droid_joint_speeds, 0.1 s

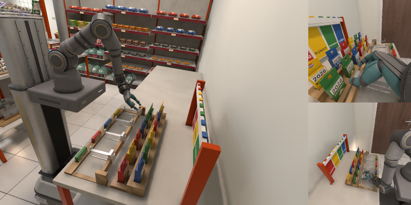R joints -5 44 30 132 74 -78 52, 442 58 880, 81 1 -59, 0 -100 0, 27, tips 13 12 105, 13 67 106, 5 37 62. Torso joints 575. Base. Camera 650 -632 1313, -15 86 -48, 97 23 11

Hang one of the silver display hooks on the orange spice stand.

[-0.05, 0.20, -0.08, -0.10, -0.09, -0.03, 0.09, 0.69, 0.000, 0.034, 0.000, -0.001, -0.035, 0.000, 0.000, 0.000, 0.000, 0.000, 0.000, 0.000, 0.00]
